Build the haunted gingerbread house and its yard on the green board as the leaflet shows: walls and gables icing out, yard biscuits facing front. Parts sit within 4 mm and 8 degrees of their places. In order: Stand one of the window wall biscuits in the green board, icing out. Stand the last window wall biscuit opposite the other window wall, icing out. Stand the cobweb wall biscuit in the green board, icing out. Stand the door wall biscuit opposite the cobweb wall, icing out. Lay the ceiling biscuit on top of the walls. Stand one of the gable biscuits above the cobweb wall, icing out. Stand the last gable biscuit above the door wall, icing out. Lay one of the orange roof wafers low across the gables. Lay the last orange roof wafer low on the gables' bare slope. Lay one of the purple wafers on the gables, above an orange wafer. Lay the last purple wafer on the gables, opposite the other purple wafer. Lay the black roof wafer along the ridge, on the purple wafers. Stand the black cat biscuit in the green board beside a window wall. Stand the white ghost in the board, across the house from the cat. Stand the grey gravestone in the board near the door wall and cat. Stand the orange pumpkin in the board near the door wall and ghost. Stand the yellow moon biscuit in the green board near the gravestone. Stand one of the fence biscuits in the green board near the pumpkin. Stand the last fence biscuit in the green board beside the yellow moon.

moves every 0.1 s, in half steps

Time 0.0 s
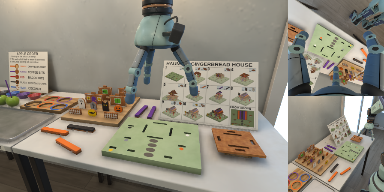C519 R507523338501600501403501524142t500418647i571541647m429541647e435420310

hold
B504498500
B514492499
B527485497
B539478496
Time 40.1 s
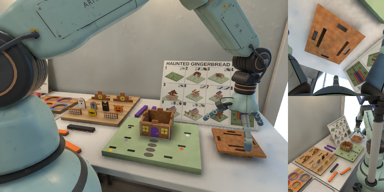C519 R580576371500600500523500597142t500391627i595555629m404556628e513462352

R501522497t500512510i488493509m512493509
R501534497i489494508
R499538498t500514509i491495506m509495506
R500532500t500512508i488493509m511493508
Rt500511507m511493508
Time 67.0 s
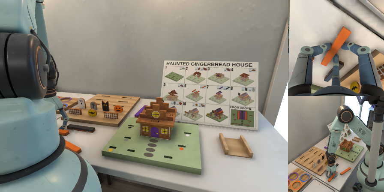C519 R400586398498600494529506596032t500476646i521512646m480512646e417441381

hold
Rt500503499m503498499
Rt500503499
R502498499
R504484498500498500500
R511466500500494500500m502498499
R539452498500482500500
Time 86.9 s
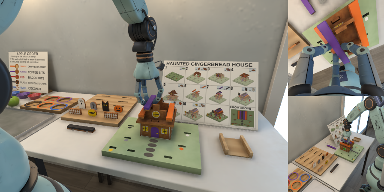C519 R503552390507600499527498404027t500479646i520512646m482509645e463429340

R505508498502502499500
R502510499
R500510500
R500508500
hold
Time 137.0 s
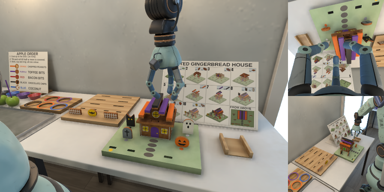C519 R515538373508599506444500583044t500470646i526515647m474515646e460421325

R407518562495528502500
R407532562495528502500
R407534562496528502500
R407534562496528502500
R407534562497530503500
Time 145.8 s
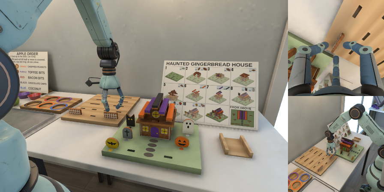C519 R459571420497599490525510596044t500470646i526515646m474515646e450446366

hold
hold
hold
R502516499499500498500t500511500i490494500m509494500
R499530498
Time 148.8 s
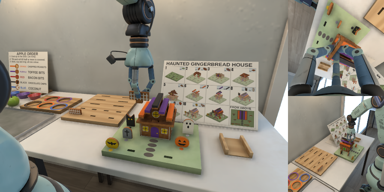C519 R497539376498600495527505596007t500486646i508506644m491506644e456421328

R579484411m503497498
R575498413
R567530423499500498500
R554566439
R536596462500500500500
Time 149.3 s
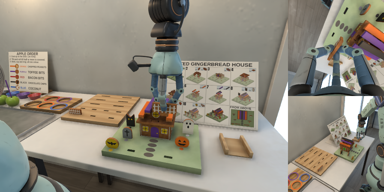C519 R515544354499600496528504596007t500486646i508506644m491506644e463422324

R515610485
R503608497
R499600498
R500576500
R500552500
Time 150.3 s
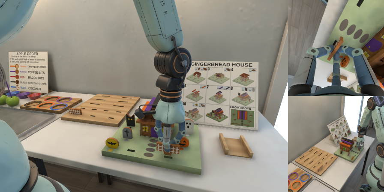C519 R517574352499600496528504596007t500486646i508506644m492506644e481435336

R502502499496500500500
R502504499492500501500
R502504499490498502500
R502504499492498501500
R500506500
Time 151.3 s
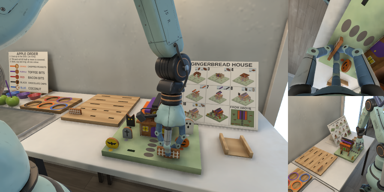C519 R518578351498599489527511596007t500486646i508506644m492506644e484439339

R500508500
hold
hold
Rt500505497i497497498m502497499
R500502500t500500498i502499499m498500500
Rt500491500i511505501m489505502
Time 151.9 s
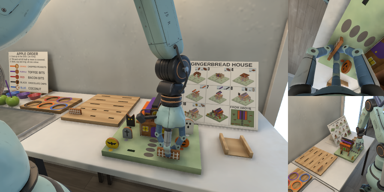C519 R518579351498599489527511596008t500486646i508507644m491506644e485439339

R500498500t500485501i517508503m483508503
R500482500t500485501i517508502m484508502
R500464500t500491500i510505501
R500446500t500497500m496502500
R498432501
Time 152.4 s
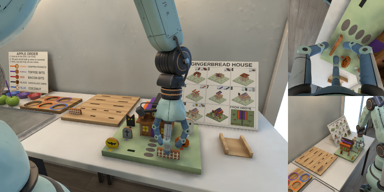C519 R518573351498599489527511596043t500470646i525514646m475515646e480435336

R492414506
R484400514
R466400526
R450412540
R430444555
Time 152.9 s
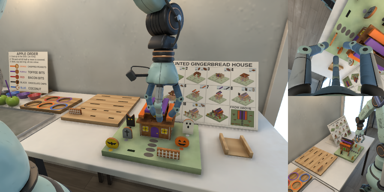C519 R512549356498599490527510596044t500470647i526515646m474515646e463423327

R415480566
R407504571
R408516569
R408522569
R407522571
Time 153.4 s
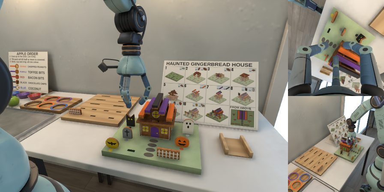C519 R486546375498599489527511596044t500470647i526515646m474515646e454422331

R409522571503498501500
R407524571
R406524570
R405524572
R407524571
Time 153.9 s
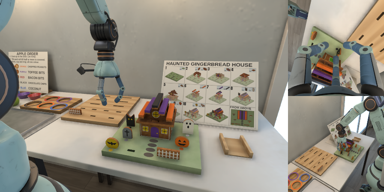C519 R461552394498599490526510596044t500470647i526515646m474515646e449427343

R407526571
R405526572
R407524571
R407524571
R407524571
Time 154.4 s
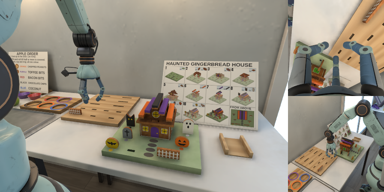C519 R436558414498599490526510596044t500470647i526515646m474515646e439436357

R406526570
R408530569503498501500
R418538562
R431542552
R452544536
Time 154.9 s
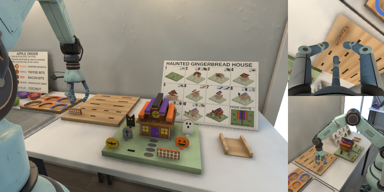C519 R415565430498599490525510596044t500470647i526515646m474515646e428450370

R476540519
R491524508
hold
hold
hold
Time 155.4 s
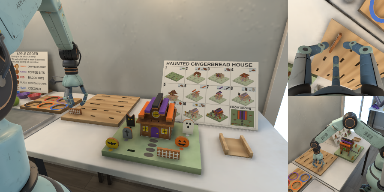C519 R410571434498600491525510596044t500470647i526515646m474515646e426455373

R499516498t500512500i490494500m510495500
R498530496
R498538496t500512500i490494500m510494500
R499534498i494496500m509495500
R500520500t500505500i496498500m504497500
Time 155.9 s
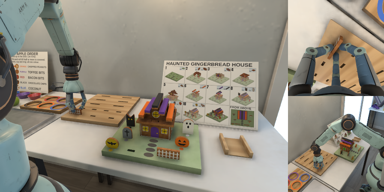C519 R410579433498600490525510596017t500484647i515508647m486508647e426459376

Rt500504500i495498500m504497500
Rt500504499i495498498m504498498
Rt500506497i492495496m508495496
Rt500506497
Rt500507497
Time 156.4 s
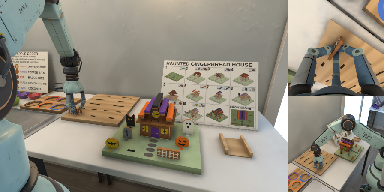C519 R410579433498600491525510596008t500486646i509507645m491507645e426459376

R500496500t500508497
R500482500i497496498m503495498
R505468496t500507497i498495498
R525464478
R548468455502502499500
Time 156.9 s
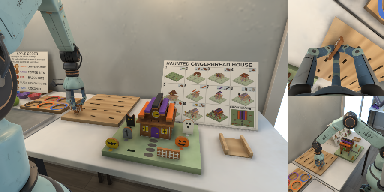C519 R412574431498600491525510596008t500487647i509507645m491507645e427454373

R570474435i495496497m505496497
R582480423
R587484420500500500500
R587486420
R588486416
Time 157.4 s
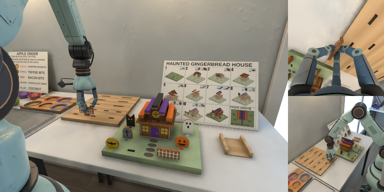C519 R436568409497600493526508596007t500487647i508507645m492507645e438439361

R588486416499500498500i497495498m503495498
R590486417501500497500
R587486420
R587488420
R588488418
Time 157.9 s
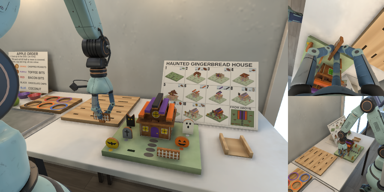C519 R459565386498600494526507596007t500487647i508507645m492507645e449430347

R588486418499500498500
R588486418502500499500
R587492420
R586502423
R570524436
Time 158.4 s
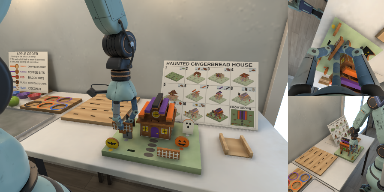C519 R483563364498600495526505596007t500487647i508507645m492507645e457425335

R552546453t500506497m502494498
R529554476499500498500
R510546493m503496497
R500528500
hold
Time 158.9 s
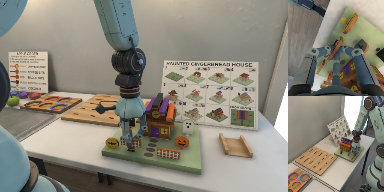C519 R488574360499600495526505596007t500487647i508506645m492506644e467431341

hold
hold
R500502500496500500500
R499504503494502501500
R499504503492502501500
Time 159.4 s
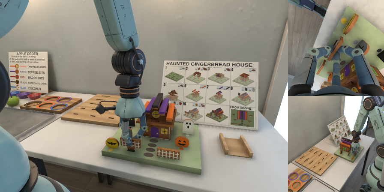C519 R488574360499600492527508596006t500487647i508506645m492506644e467431342

R501504502495500502500
R500506500496500502500
R500508500
R500510500
R500512500
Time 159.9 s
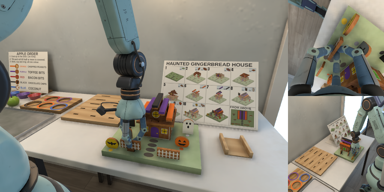C519 R488577360498599489527511596006t500487647i508506645m492506644e468433344

R500514500
R500512500
R500506500
hold
hold
R500502500i497496498
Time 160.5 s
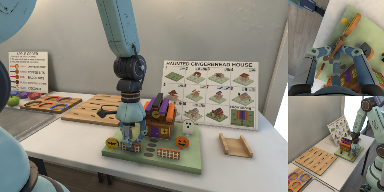C519 R488579360498599489527511596006t500487647i508506645m492506644e469435346

Rt500501498i502499499m498499499
Rt500491499i511505501m489504501
R500498500t500485500i517508502m483508502
R500482500t500485501i517508503m483508503
R500462500
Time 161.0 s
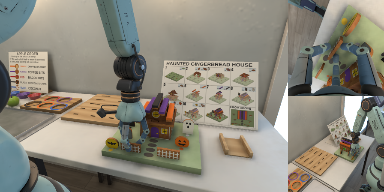C519 R488578360498599489527511596029t500476646i519511646m481511646e468434345

R500440500502500499500t500497500i505502500
R501422497506500499500m499501500
R501402497508500499500
R500388500508500499500
R500390500508500499500
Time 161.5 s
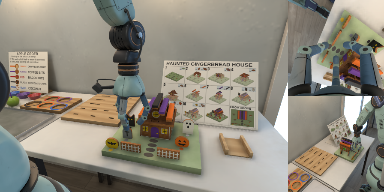C519 R488554360499600495527505596044t500470646i526515646m474515647e455421326

R500402500508500499500
R500424500506500499500
R501446502
R503474501
R503492501500500500500
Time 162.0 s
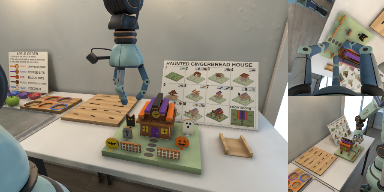C519 R488536360500600500527500596044t500470646i526515646m474515647e444416313

hold
hold
hold
hold
hold
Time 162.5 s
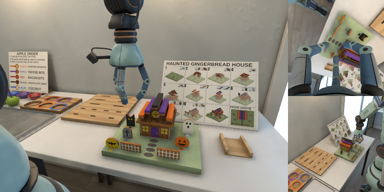C519 R488536360500600500527500596044t500470646i526515646m474515647e444416313

hold
hold
hold
hold
hold
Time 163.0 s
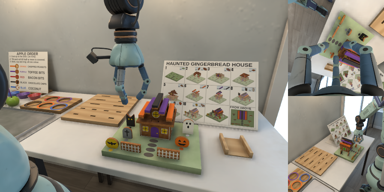C519 R488536360500600500527500596044t500470646i526515646m474515647e444416313

done
